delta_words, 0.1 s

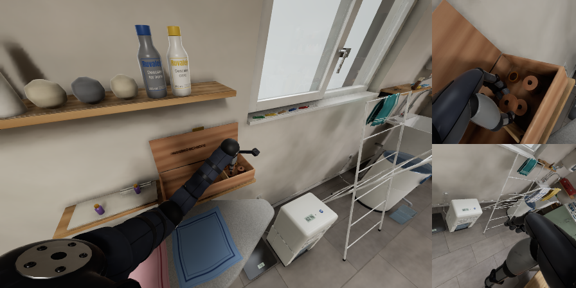R 584 139 -55, 0 100 0, 44 0 90, 96, tips 15 -12 123, 21 106 124, 4 106 125, -13 107 122, -28 104 102. L 78 510 549, 0 100 3, -11 3 -99, 30, tips 14 -24 124, 24 -70 125, 6 -68 125, -10 -43 56, -22 -42 51. Base. Head 26 34. Camera 1581, 0 56 83, 100 0 0

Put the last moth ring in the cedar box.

R right 0 L right 2 down 7 away 1 tipaway 0 close 15t501486497i499507498m500507498r500500500l501501501 B500500500 E500500
